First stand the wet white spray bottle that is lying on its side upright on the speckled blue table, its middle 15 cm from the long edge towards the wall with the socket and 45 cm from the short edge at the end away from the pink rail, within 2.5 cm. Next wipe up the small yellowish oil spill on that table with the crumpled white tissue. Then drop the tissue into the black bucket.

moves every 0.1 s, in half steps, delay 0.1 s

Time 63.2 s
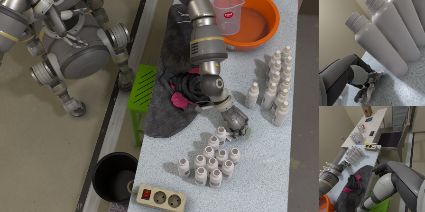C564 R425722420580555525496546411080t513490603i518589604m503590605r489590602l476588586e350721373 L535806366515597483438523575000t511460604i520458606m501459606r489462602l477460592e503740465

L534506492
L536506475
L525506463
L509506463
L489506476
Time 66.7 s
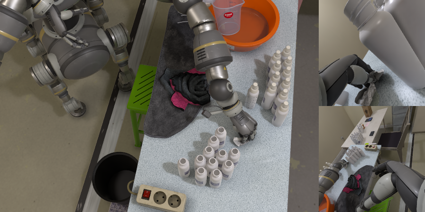C564 R425722420580555525496546411080t513490603i518589604m503590605r489590602l476588586e350721373 L541806361515597483438522575000t511460604i520458606m502459606r489462602l477460592e499743458

L469504532
L480504540
L500504533
L517504519
L532506498
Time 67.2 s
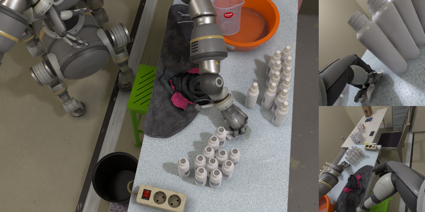C564 R425722420580555525496546411080t513490603i518589604m503590605r489590602l476588586e350721373 L535806367515597483438523575000t511460604i520458605m502459606r489462602l477460592e503740466

L538506481
L527504466
L514504462
L495506471
L477506487
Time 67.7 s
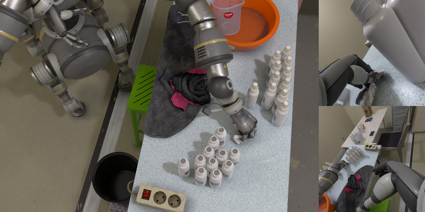C564 R425722420580555525496546411080t513490603i518589604m503590605r489590602l476588586e350721373 L542806363514598483438522575000t511460604i520458605m502459606r489462602l477460592e500742459

L466506508
L465506527
L475504537
L489504539
L510504525
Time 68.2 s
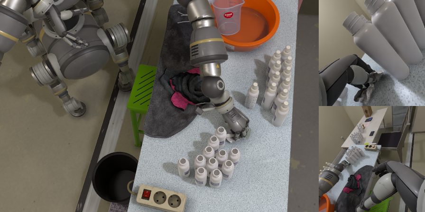C564 R425722420580555525496546411080t513490603i518589604m503590605r489590602l476588586e350721373 L535806365515597483438523575000t511460604i520458606m501459606r489462602l477460592e502740463

L527504509
L535506486
L534506469
L519506463
L506504465
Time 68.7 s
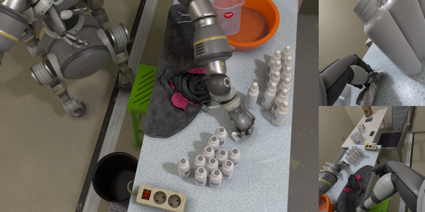C564 R425722420580555525496546411080t513490603i518589604m503590605r489590602l476588586e350721373 L541806365515597483438522575000t511460604i520458605m502459606r489462602l477460592e501741461

L499494476
L501484492
L512470506
L521466511
L526470510
